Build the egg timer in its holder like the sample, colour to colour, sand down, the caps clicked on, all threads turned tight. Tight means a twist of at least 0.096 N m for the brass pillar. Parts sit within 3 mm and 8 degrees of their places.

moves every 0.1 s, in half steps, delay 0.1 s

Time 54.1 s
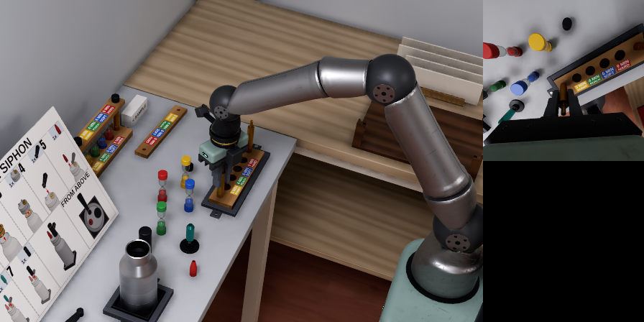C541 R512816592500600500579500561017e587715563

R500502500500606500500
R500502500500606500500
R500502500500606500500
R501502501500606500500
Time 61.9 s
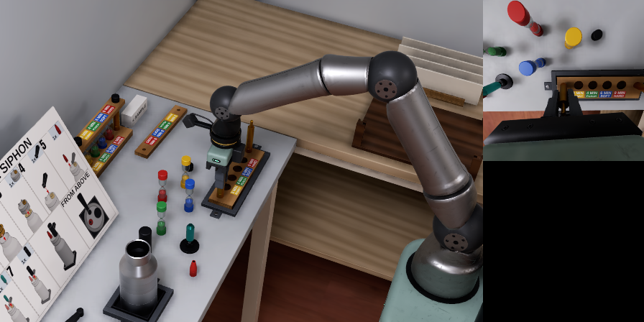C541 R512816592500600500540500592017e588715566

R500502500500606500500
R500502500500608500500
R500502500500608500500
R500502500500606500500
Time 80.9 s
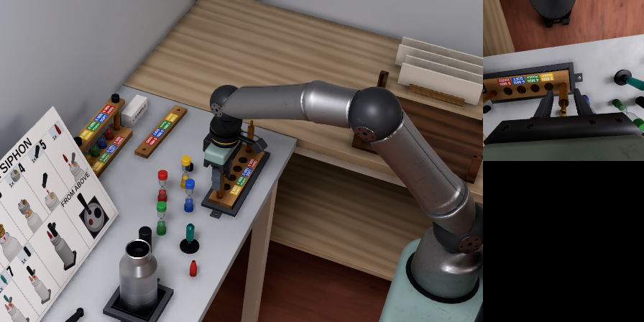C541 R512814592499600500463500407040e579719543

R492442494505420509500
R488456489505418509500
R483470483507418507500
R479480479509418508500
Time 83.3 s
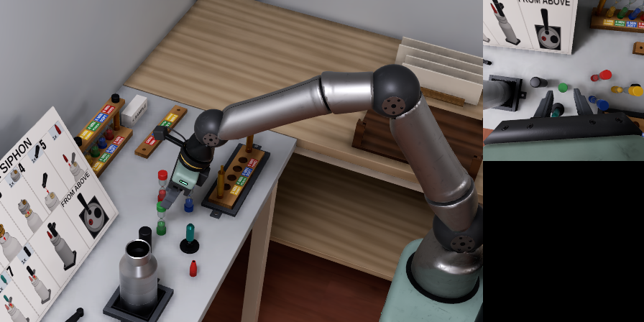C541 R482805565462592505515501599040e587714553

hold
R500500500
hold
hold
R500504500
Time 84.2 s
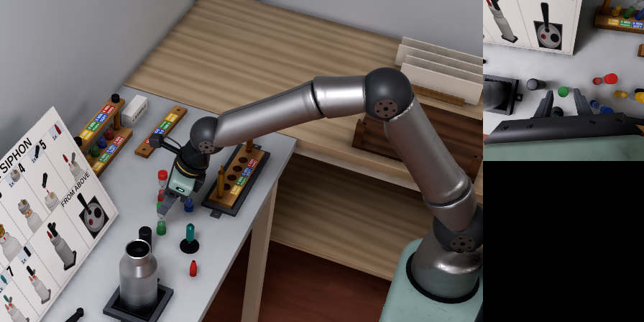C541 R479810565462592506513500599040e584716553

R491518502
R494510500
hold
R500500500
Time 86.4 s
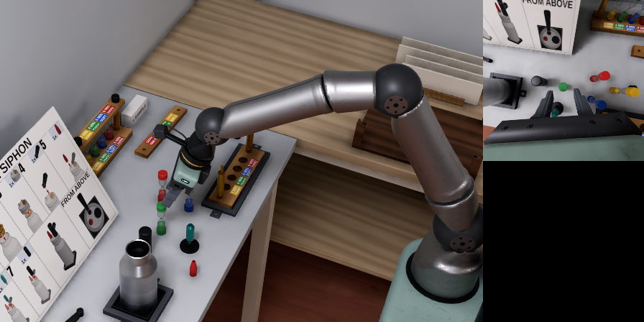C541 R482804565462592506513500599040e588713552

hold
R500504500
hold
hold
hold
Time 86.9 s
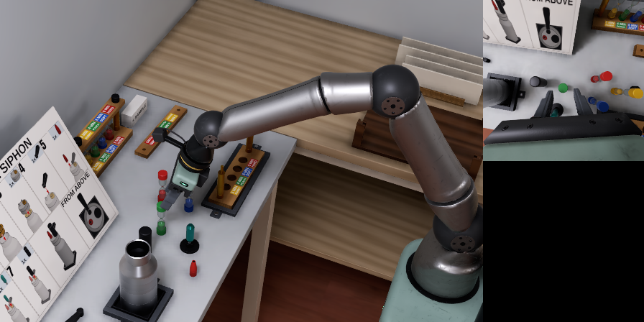C541 R482805565461592506513500599040e587714552

R490520501
R483538502
R483538502
R489526502
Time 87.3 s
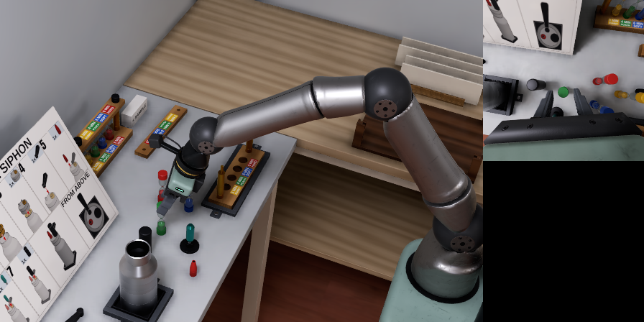C541 R479810565462592506513500599040e584716553

R493518501499500501500
R494512500
R497506500
hold
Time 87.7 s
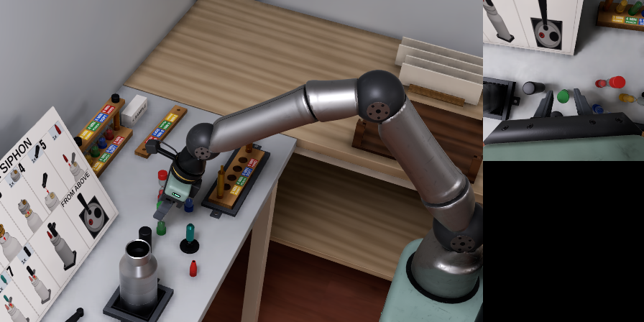C541 R478814565461592505513500599040e581718554

hold
hold
R501498501500500500477
hold
R500500500
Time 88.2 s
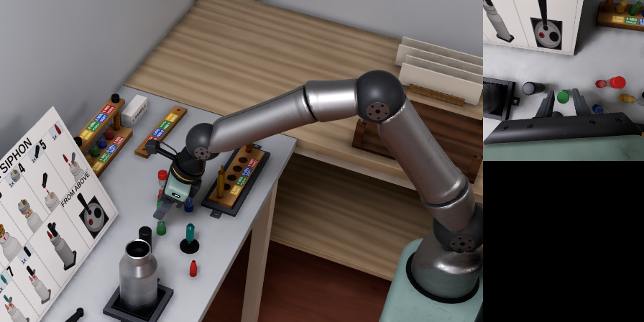C541 R478814565461592505513500599022e581718554

hold
R500488500
R500464500500502500500
R501434501500504500500
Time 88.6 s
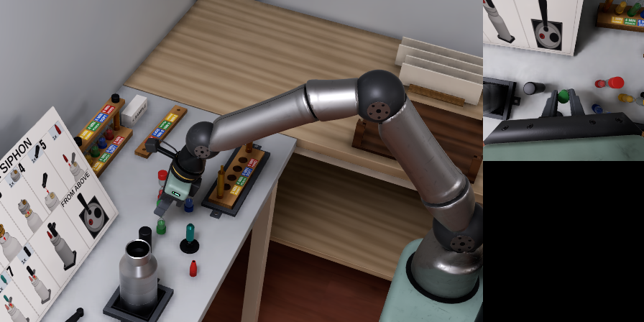C541 R478812565461592505514500599021e581718554

R504412504500504500500
R516408518500506500500
R534420539500508500500
R549436555500508500500
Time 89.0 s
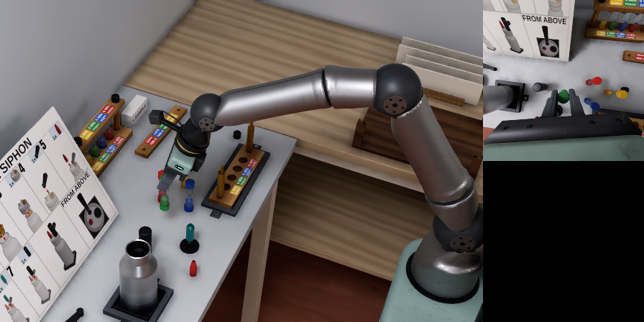C541 R480793568461592507518500598021e588713553

R560454567500508500500
R565470573500508497500
R566476575499508499500
R568478576500510500500
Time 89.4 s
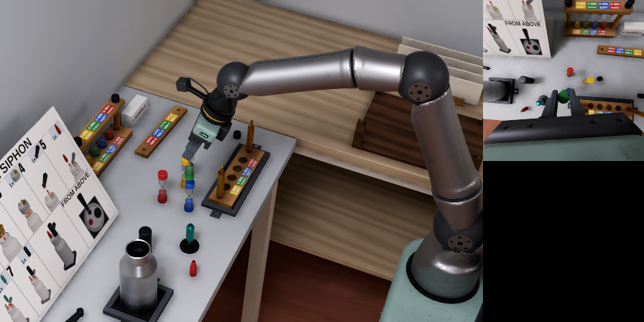C541 R494784583462592509524500597021e599707555

R568480576500510500500
R566488575500508500500
R568502576501508499500
R560528567501510499500
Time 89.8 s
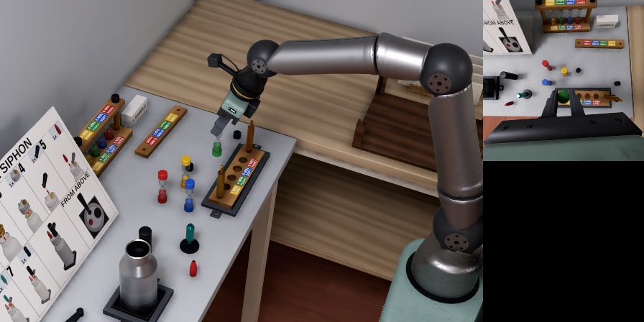C541 R509781600462592511530501595021e610703557

R542560548500510500500
R525586528500506500500
R512596513500504500500
R503584503500504500500
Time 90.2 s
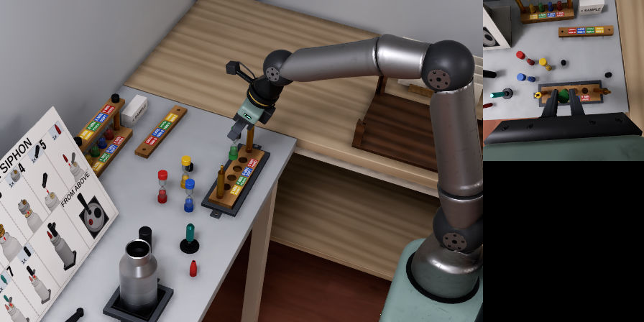C541 R518795609463592514536500593021e611703560

R500558500
R500534500500502500500
R500520500
R499512499
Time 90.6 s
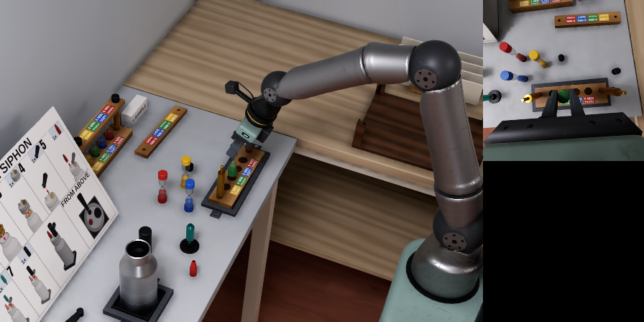C541 R518807610464592514538501593021e606705562

R499506499
hold
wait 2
R501502501
R501506501
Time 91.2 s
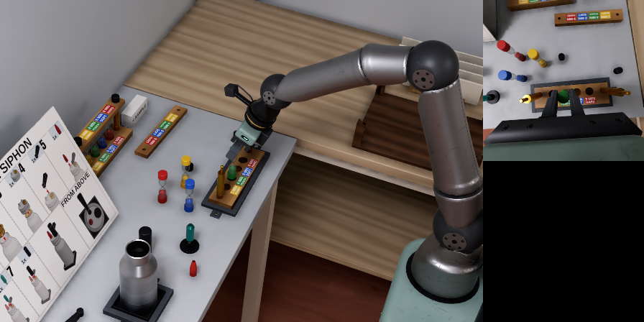C541 R517808609464592514538501593021e605706563

R501508501
R500510500
R501510499
R500510500
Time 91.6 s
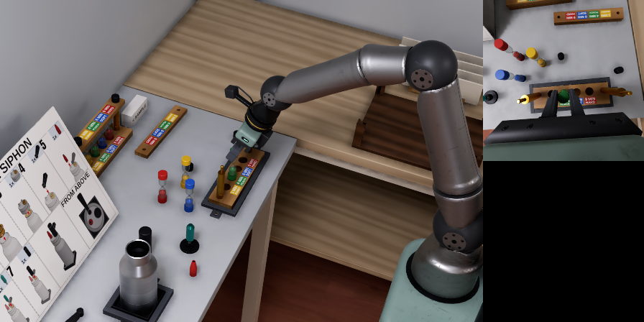C541 R518810610464592514538501593021e605706563

R500510500
R500510500
R501510499
R500500500500500500500
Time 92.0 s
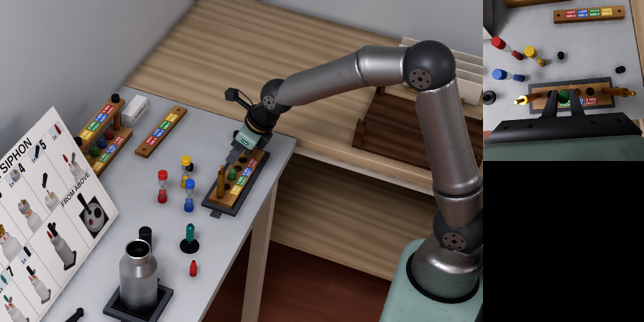C541 R518811610463592515538500593021e604706564

hold
hold
hold
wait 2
R500500500500500500510
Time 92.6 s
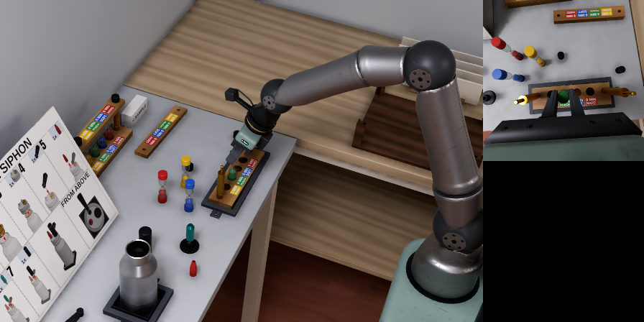C541 R518811610463592515538500593021e604706564

R500500500500500500504
hold
hold
hold
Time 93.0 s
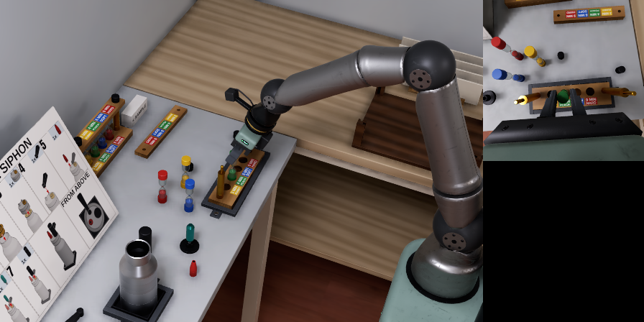C541 R518811610463592515538500593025e604706564

R500480500
R496454498
R467446489
R430456479499498499500
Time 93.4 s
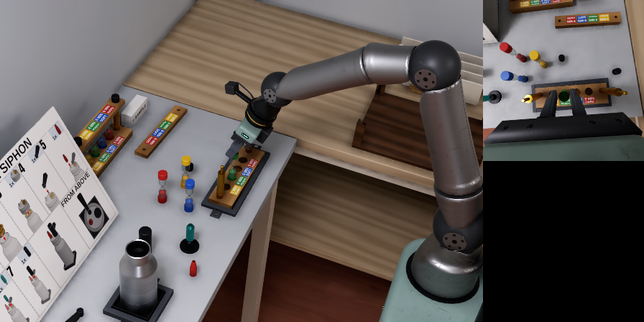C541 R517805609463592515538500593025e606705562

R407476470
R404492470
R429510480
R461522495
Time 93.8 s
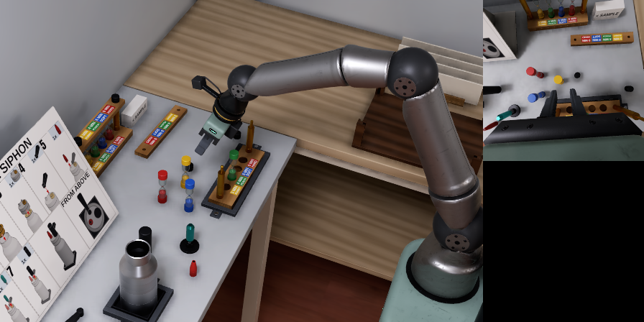C541 R497801603464592514537501593025e596710562

R483520502501500501500
R490514501
R494510500
hold
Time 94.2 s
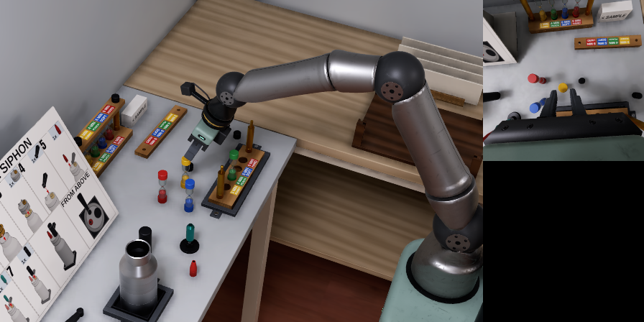C541 R493804603464592514537500593025e591713562

hold
hold
hold
R493520504500500500515
R484538506
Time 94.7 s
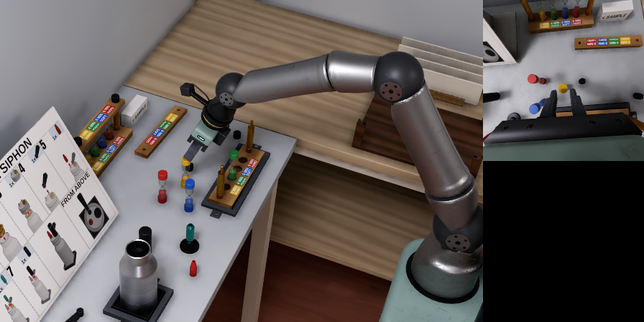C541 R493805603463592514537500593025e590713563

R484538506
R490528504
R494518502
R494512502
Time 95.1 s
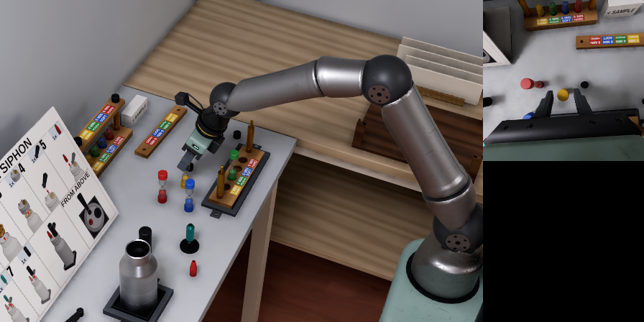C541 R490813604464592514537500593040e585717564

hold
hold
hold
R500500500500500500477
hold
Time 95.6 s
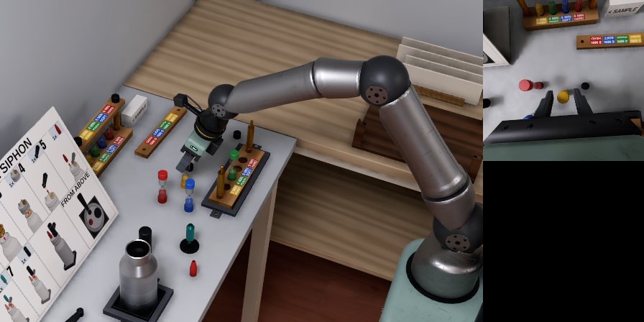C541 R489814605464592514537500593040e585717565

hold
hold
R500496500
R503474500500500500495
R510450499
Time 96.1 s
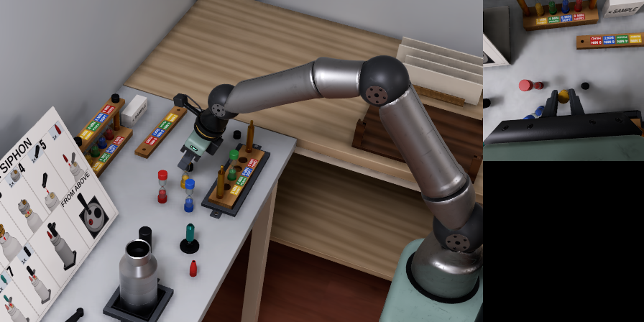C541 R489813605464592514537500593021e585717565

R544448493
R580460488
R600476486500502500500
R597494486
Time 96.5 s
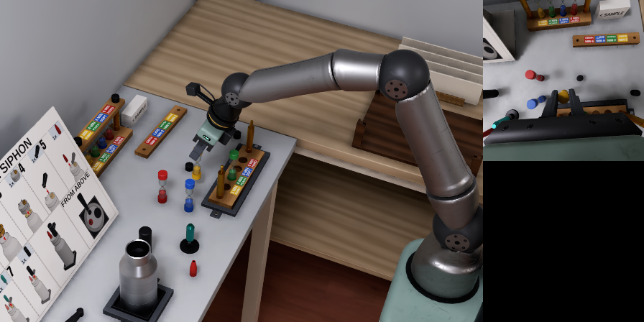C541 R499803603463592514537500593021e595710562

R564514491
R529526496
R507524499
R506514500
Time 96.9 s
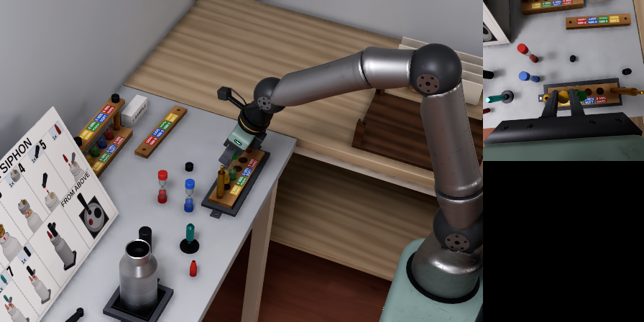C541 R513805601463592515538500593021e605705559

R503508500
R500504500
hold
hold
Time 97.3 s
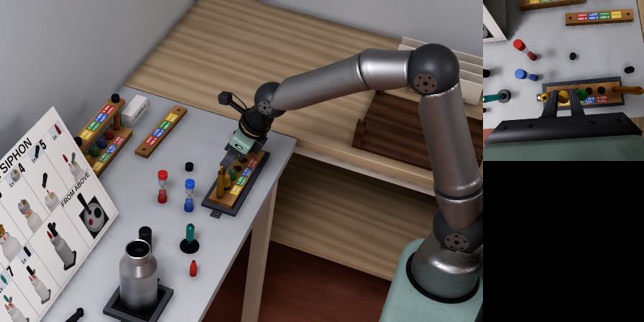C541 R514807601464592515538500593021e605705559

R500502500
R501506501
R501510501
R500512500
R501512499
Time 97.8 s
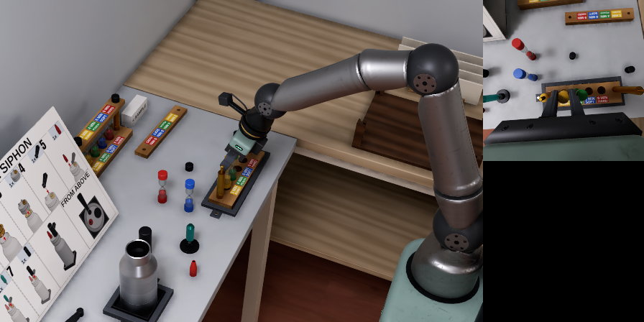C541 R514809601464592515538500593021e604706560

R500512500
R500510500
R500510500
R500500500
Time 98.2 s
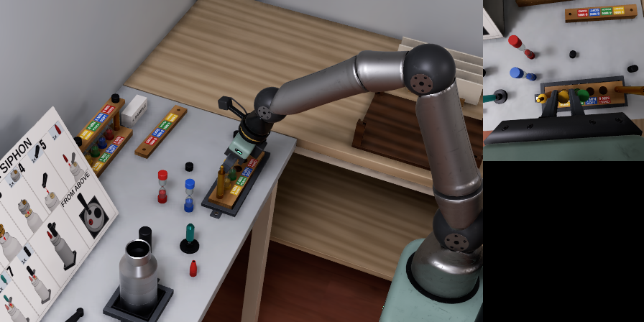C541 R514811601464592515538500593021e603706560

hold
hold
hold
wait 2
R500500500500500500510
